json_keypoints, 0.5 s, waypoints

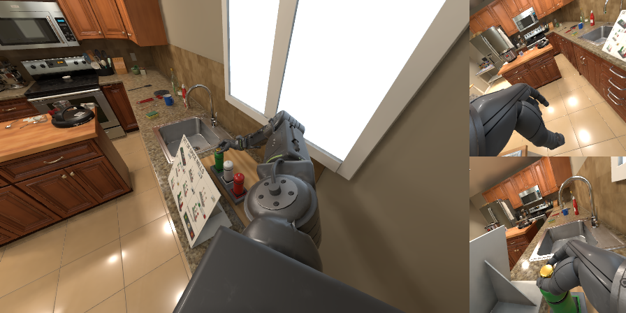R 442 -620 1087, 58 66 -49, 75 -66 0, 6, tips 13 25 104, 13 50 105, 5 36 62, -9 34 55, -18 33 49. L 426 346 1253, -9 -24 -97, -94 34 0, 37, tips 12 -5 104, 13 -73 106, 5 -37 62, -9 -34 55, -18 -33 50. Base. Head -65 42. Camera 88 -77 1620, 31 -68 -67, -91 -42 0
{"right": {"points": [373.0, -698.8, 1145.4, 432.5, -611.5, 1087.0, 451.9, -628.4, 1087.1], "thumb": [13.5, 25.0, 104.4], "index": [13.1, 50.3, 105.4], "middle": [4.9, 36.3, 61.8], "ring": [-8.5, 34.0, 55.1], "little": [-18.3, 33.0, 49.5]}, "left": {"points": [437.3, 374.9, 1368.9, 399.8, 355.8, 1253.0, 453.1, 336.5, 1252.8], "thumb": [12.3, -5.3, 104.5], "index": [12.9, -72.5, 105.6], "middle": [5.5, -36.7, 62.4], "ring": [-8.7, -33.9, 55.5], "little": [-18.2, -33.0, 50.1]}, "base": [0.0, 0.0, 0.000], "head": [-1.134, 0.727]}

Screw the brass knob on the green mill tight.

{"right": {"points": [360.9, -685.1, 1144.3, 437.5, -612.2, 1086.8, 449.9, -627.9, 1086.8], "thumb": [16.7, 57.8, 89.4], "index": [18.4, 24.6, 91.1], "middle": [4.9, 37.3, 57.5], "ring": [-8.5, 34.0, 51.5], "little": [-16.8, 33.0, 46.1]}, "left": {"points": [436.7, 375.1, 1369.0, 398.8, 356.0, 1253.1, 452.9, 336.4, 1253.0], "thumb": [12.2, -4.6, 104.5], "index": [12.9, -73.2, 105.6], "middle": [4.7, -36.2, 62.2], "ring": [-8.7, -34.0, 55.6], "little": [-18.0, -33.1, 50.1]}, "base": [0.0, -0.1, 0.001]}
